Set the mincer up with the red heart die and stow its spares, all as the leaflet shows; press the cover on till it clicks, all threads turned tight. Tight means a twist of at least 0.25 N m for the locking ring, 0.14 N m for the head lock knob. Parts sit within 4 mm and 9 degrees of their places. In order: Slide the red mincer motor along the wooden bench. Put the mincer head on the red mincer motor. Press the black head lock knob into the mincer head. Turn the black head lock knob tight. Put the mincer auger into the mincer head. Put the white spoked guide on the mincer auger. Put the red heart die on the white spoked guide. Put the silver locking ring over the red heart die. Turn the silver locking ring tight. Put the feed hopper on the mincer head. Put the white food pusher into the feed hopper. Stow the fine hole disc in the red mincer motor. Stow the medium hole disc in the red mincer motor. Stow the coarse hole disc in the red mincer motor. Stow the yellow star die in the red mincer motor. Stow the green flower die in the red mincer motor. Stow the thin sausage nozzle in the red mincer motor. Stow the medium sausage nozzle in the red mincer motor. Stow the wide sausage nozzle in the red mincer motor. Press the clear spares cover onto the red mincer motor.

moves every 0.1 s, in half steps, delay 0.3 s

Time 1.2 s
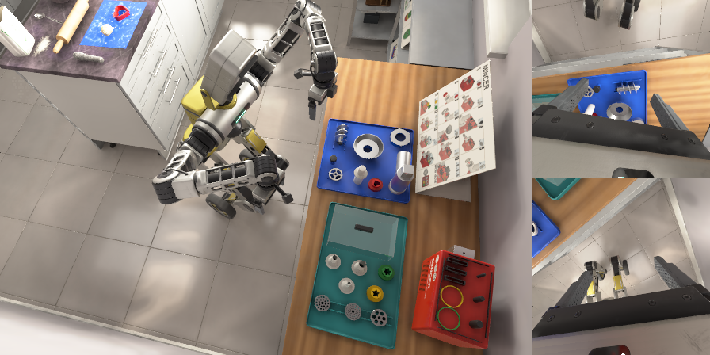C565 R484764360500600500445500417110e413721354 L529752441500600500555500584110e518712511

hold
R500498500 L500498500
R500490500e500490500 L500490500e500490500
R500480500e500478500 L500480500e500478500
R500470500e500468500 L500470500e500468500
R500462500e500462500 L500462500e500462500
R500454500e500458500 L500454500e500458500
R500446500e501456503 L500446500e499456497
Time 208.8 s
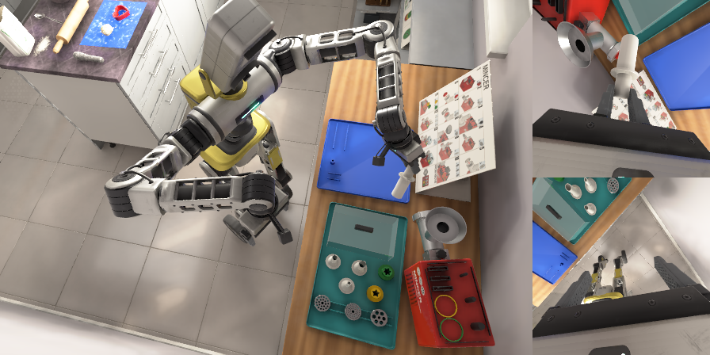C565 R486705318500600500432500427110e415662324 L591729364547585478466540585024e569688450

L550454413525550463500
L550466413525550463500
L546492416524548465500
L541516424521542468500
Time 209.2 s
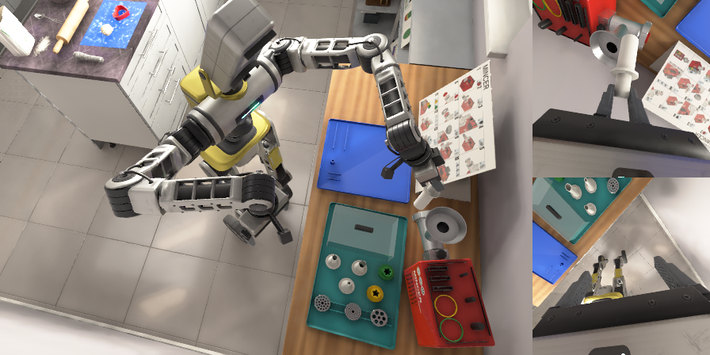C565 R486705319500600500432500427110e415662324 L600718348559577475503528596024e562683433

L528534451514528478500
L514540478507514490500
L507528494
L503512499499502497500
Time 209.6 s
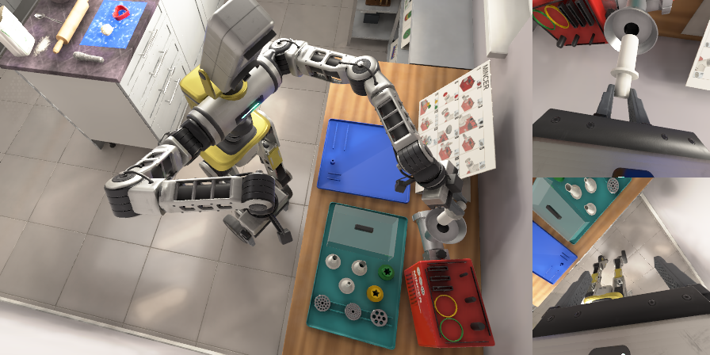C565 R486705318500600500432500427110e415662324 L610716328567566466543503590024e554687417

hold
L500500500500500500500
hold
hold
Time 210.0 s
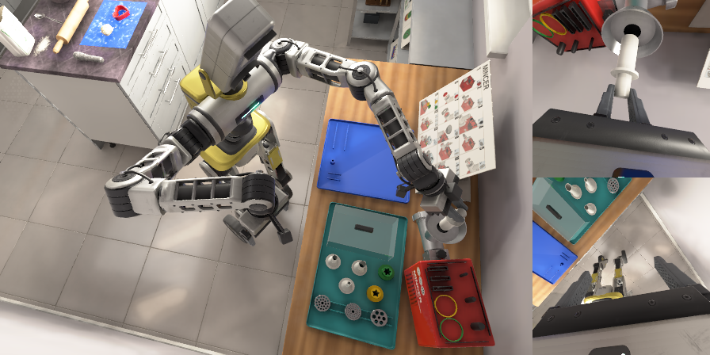C565 R486705319500600500432500427110e415662324 L611721327568564464547500588024e554691416

hold
L501518503
L500534504497500501500
L501534503
L500522500
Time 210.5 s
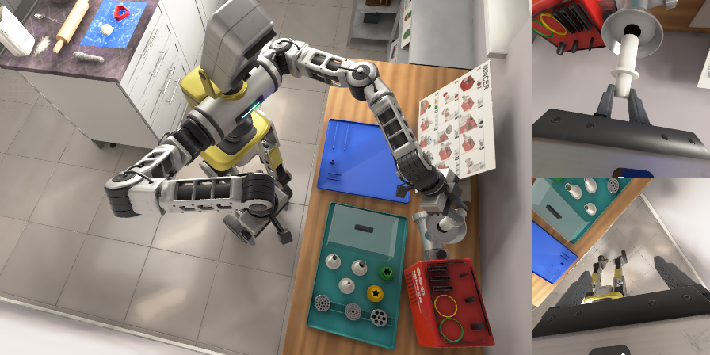C565 R486705318500600500432500427110e415662324 L611721327568564464547500589024e554691416

hold
hold
L500500500
hold
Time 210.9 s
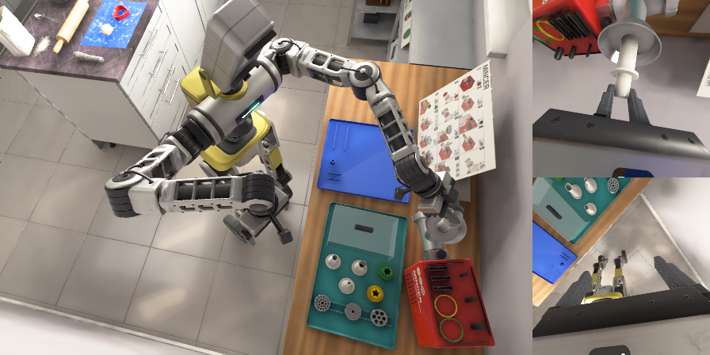C565 R486705319500600500432500427110e415662324 L611727327568564464546501589024e556693417

L500504500
L500526500
L500552500
L499562497
L499558497
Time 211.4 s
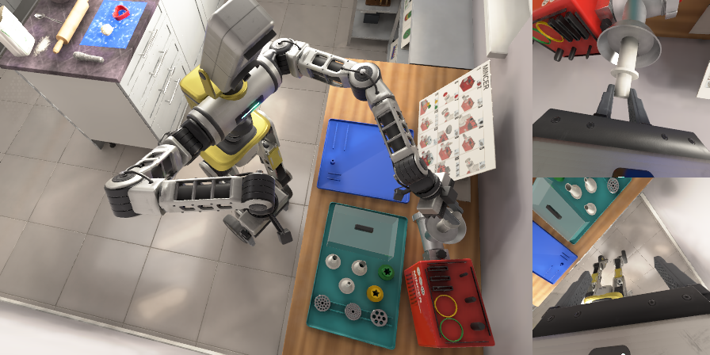C565 R486705319500600500432500427110e415662324 L611728327568564464547501589024e556693417

L497542497
L497528497
hold
L498504499
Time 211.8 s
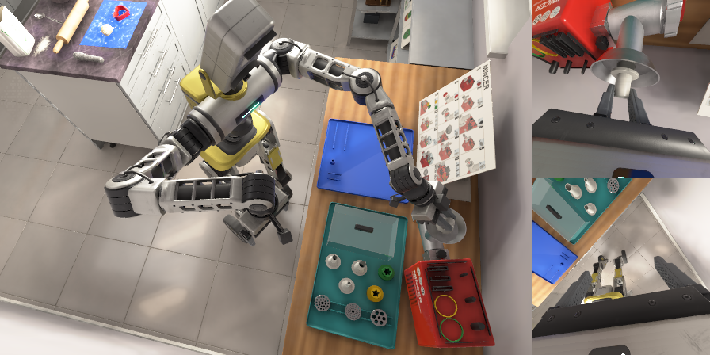C565 R486705318500600500432500427110e415662324 L611741327568564464546501589024e557699417

hold
hold
L498502499499500502516
hold
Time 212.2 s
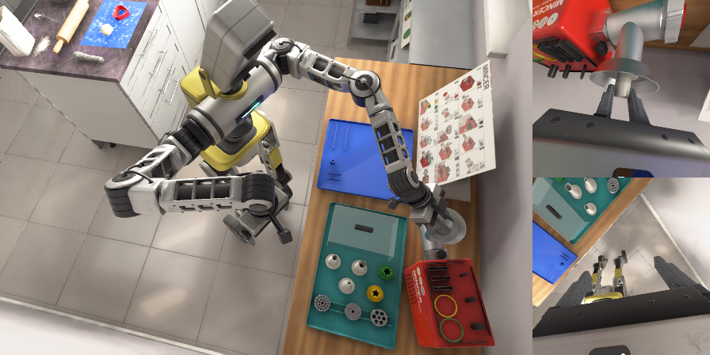C565 R486705319500600500432500427110e415662324 L611743327568564464546501589024e557700416

hold
hold
hold
hold
L502468501
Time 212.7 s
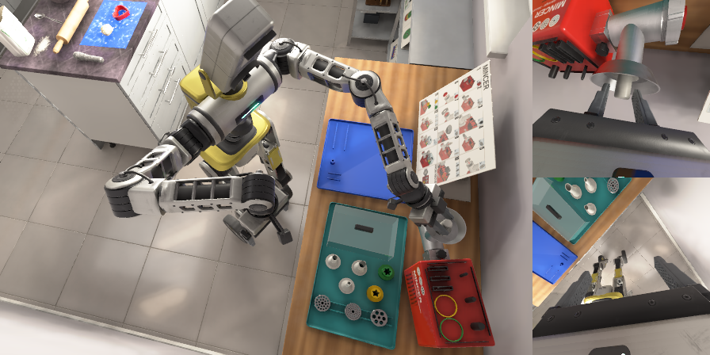C565 R486705318500600500432500427110e415662324 L611744326568564463546502589040e557700416

L497440507502500501500
L475440537508500512500
L450462568514500524500
L439482587516500529500
L434500593517500532500
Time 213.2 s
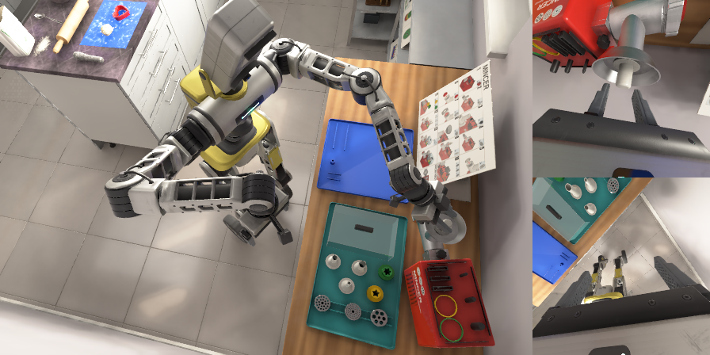C565 R486705318500600500432500427110e415662324 L611737327567564464546501589040e557697417

L432508594518500532500
L430510594518500532500
L430512594517498532500
L431514596517498532500e515492566
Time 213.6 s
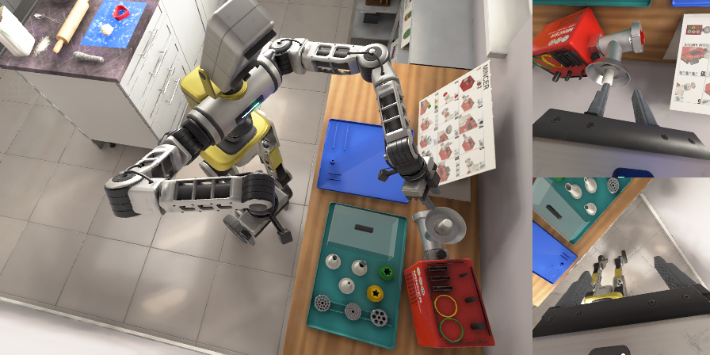C565 R486705319500600500432500427110e415662324 L598732344553579471546501589040e563689432

L431514596518500532500e512494562
L431514596518500532500e512504562
L431514596517500532500e509506563
L432514594516500529500
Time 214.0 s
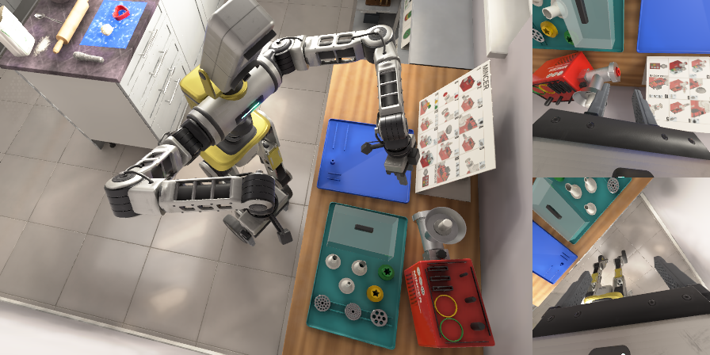C565 R486705319500600500432500427110e415662324 L583734364534592481546501589040e568687446

L432514592515498526500
L438512586514498524500
L451508570510500517500
L465506550507500510500
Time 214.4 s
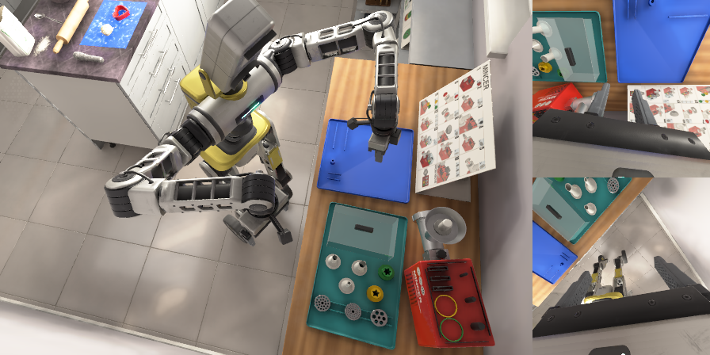C565 R486705319500600500432500427110e415662324 L569737384513599492546501589040e570688460

L480504526
L494502508503500503500
hold
hold
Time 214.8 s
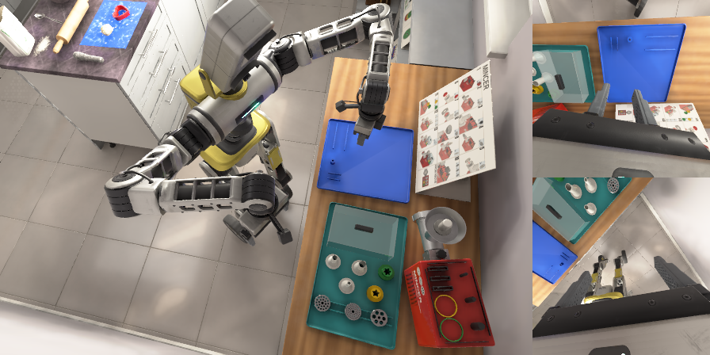C565 R486705319500600500432500427110e415662324 L558738400501600499546500589040e570690471

hold
B500500502
B500500507
B500500513
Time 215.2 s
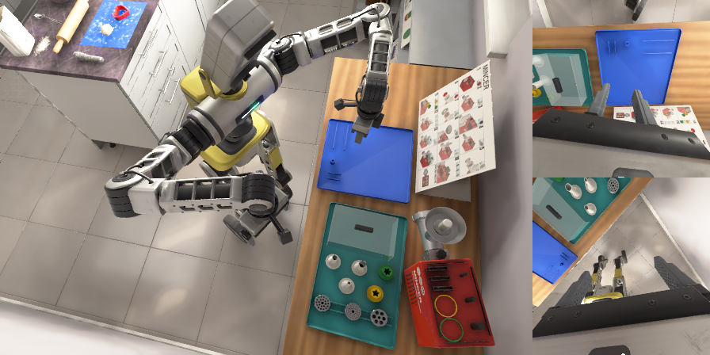C565 R486705319500600500432500427110e415662324 L557739401500600500546500589040e570691471

L500500500 B500500518
B500500523
L500500500 B500500529
R502500501 B500500534
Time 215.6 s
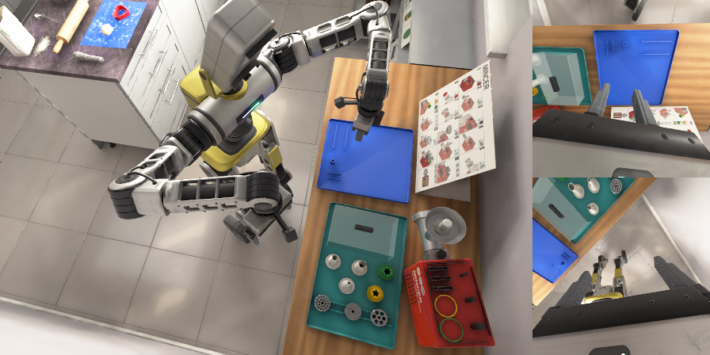C565 R489705319500600500434500425110e417662323 L558739403500600500544500590040e569691474

B500500538
B500500543
L499500502 B500500547
B500500552
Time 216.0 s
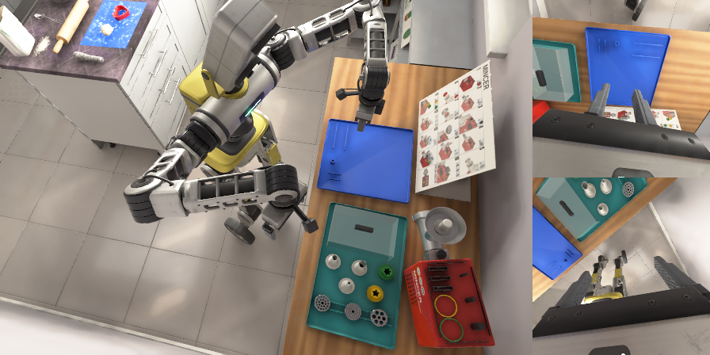C565 R499705323500600500441500419110e426662321 L560739413500600500535500594040e565691483

B500500556
B500500560
B500500564
B500500567
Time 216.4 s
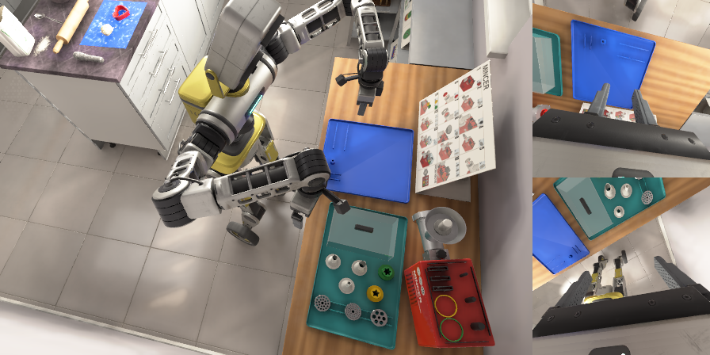C565 R512705330500600500451500413110e442662318 L561739427500600500523500597040e556691499

B500500570
R502500501 B500500573
B500500576
B500500579
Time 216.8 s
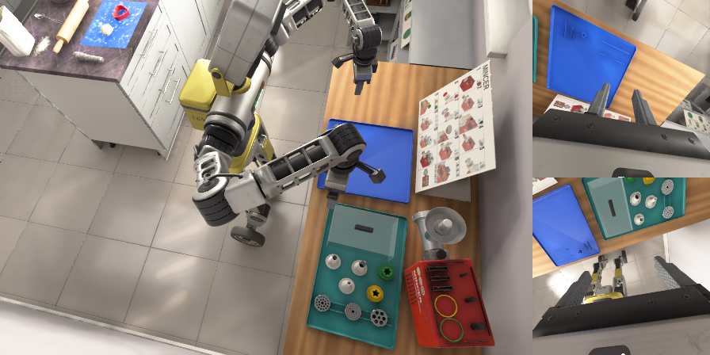C565 R532705346500600500472500404110e463662319 L559739451500600500501500600040e541691518

L499500502 B500500581
B500500582
B500500583
B500500585
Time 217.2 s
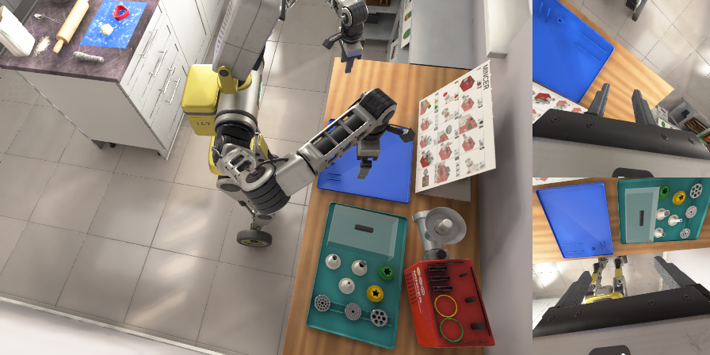C565 R548705364500600500492500400110e489662325 L552739473500600500481500598040e518691536

B500500586
B500500586
B500500586
B500500586
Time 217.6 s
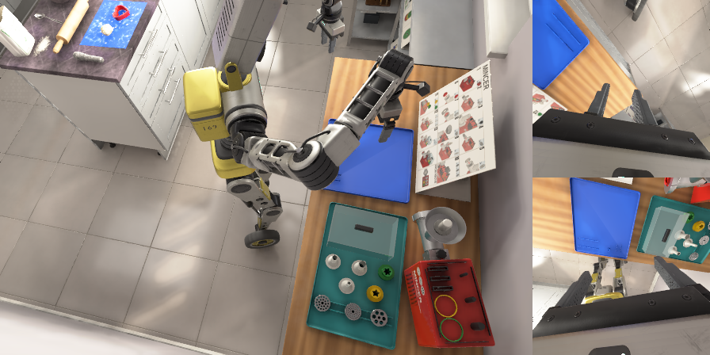C565 R562705394500600500520500402110e514662337 L536739500500600500454500589040e489691549

B500500585
B500500584
B500500583
B500500582
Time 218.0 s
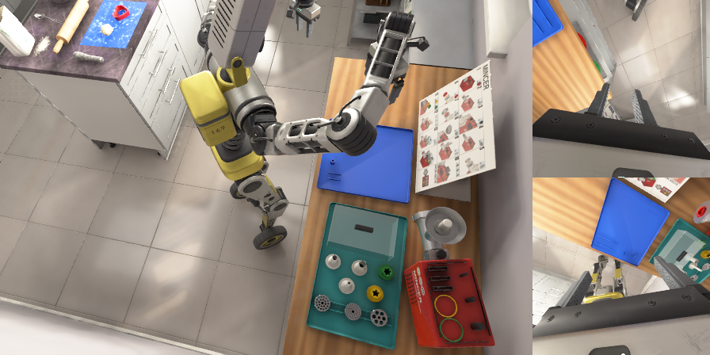C565 R568705424500600500545500411110e536662357 L515739519500600500433500574040e457691555

B500500580
B500500578
B500500576
B500500573
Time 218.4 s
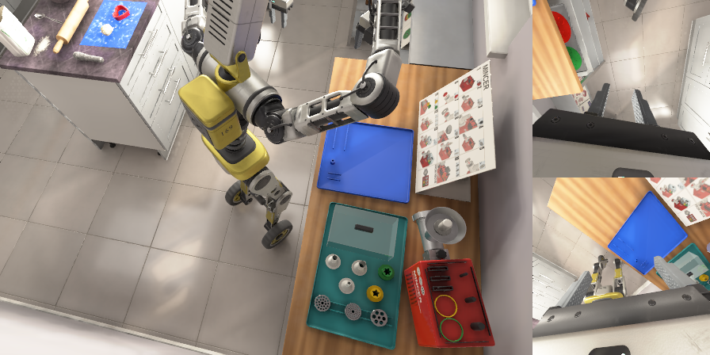C565 R565705453500600500566500425110e551662380 L490739532500600500416500555040e425691552

B500500570
B500500566
L502500501 B500500563
B500500559
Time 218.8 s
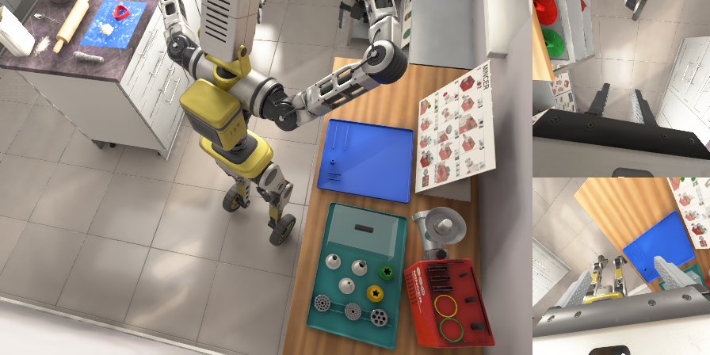C565 R558705476500600500580500439110e560662405 L469739538500600500407500537040e397691543

B500500555
R501500498 B500500551
B500500547
B500500542
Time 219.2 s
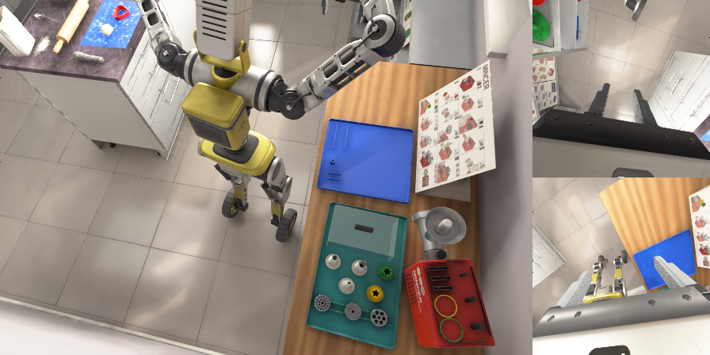C565 R546705497500600500591500458110e563662426 L446739539500600500401500516040e377691531

B500500537
B500500532
B500500528
B500500523
